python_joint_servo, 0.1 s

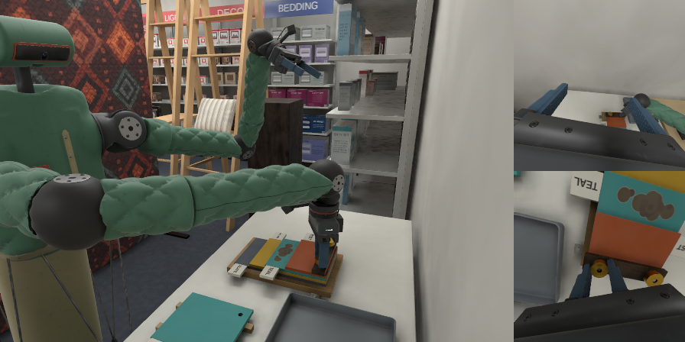R joints 89 -9 -94 65 -90 86 -149, 784 350 79, 0 0 -100, -68 73 0, 29. L joints 16 72 39 125 -108 90 29, 565 624 513, 88 4 -47, 9 -99 9, 110. Torso joints 636. Camera 1125 -296 530, -61 73 -30, 77 64 -1
right.servo_j([1.558, -0.151, -1.635, 1.135, -1.565, 1.504, -2.600])
right.gripper.move(0.029)
left.servo_j([0.275, 1.251, 0.680, 2.178, -1.881, 1.578, 0.508])
left.gripper.move(0.110)
torso.move(0.636)

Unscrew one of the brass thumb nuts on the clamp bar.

right.servo_j([1.558, -0.152, -1.635, 1.135, -1.564, 1.505, -2.609])
right.gripper.move(0.039)
